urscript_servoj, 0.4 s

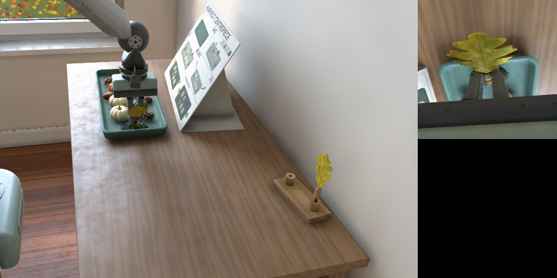R joints 20 33 -51 115 35 48 91, 260 -393 64, -1 0 -100, 3 100 0, 12. Torso joints 390. Camera -767 -252 635, 81 -28 -52, -29 -96 6
servoj([0.3429, 0.5823, -0.8948, 2.0124, 0.6054, 0.8394, 1.5849])
rq_move(227)
set_torso([0.390])

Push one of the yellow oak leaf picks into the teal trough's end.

rq_move(171)
